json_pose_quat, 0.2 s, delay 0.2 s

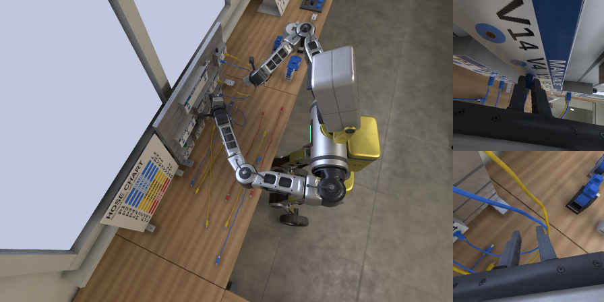R 384 -420 167, 24 -61 -76, -81 -56 20, 27. L 565 -248 199, 41 -85 -33, -11 -41 91, 12. Base. Camera 329 456 1155, 11 -39 -91, -99 -14 -6
{"right": {"position": [0.384, -0.420, 0.167], "rotation": [0.239, 0.845, -0.405, 0.254], "gripper": 0.027}, "left": {"position": [0.565, -0.248, 0.199], "rotation": [0.540, 0.813, 0.069, 0.208], "gripper": 0.012}, "base": [0.000, 0.000, 0.000]}

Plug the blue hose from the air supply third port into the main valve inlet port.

{"right": {"rotation": [0.239, 0.845, -0.405, 0.255]}, "left": {"position": [0.564, -0.245, 0.201], "rotation": [0.538, 0.814, 0.071, 0.206], "gripper": 0.027}}
